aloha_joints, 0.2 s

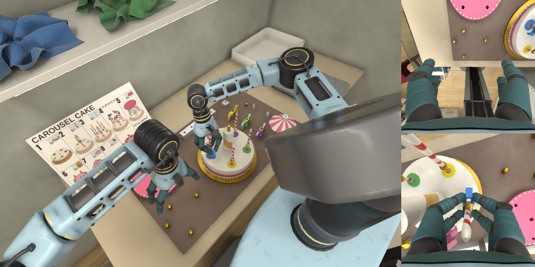R joints 100 39 -111 96 -67 82 155, 426 -148 988, -30 6 -95, 23 97 -1, 7, tips 18 -11 131, 19 13 131, -19 13 131, -19 -16 131. L joints 103 37 -85 124 -74 95 -2, 340 77 1118, 0 0 -100, 0 -100 0, 112, tips 19 66 131, 19 -66 131, -19 -66 131, -19 66 131. Torso joints 760. Base. Camera 97 168 1664, 47 -39 -79, -69 -72 -6
[1.804, 0.642, -1.477, 2.159, -1.286, 1.660, -0.033, 1.00, 0.019, 0.066, 0.131, 0.019, -0.066, 0.131, -0.019, -0.066, 0.131, -0.019, 0.066, 0.131, 1.741, 0.676, -1.936, 1.676, -1.173, 1.434, 2.707, 0.07, 0.018, -0.011, 0.131, 0.019, 0.013, 0.131, -0.019, 0.013, 0.131, -0.019, -0.016, 0.131, 0.760, 0.000, 0.000, 0.000]

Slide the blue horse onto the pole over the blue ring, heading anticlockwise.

[1.804, 0.642, -1.476, 2.159, -1.285, 1.660, -0.033, 1.00, 0.019, 0.066, 0.131, 0.019, -0.066, 0.131, -0.019, -0.066, 0.131, -0.019, 0.066, 0.131, 1.744, 0.676, -1.934, 1.676, -1.171, 1.437, 2.707, 0.10, 0.018, -0.014, 0.131, 0.019, 0.016, 0.131, -0.019, 0.016, 0.131, -0.019, -0.019, 0.131, 0.760, 0.000, 0.000, 0.000]
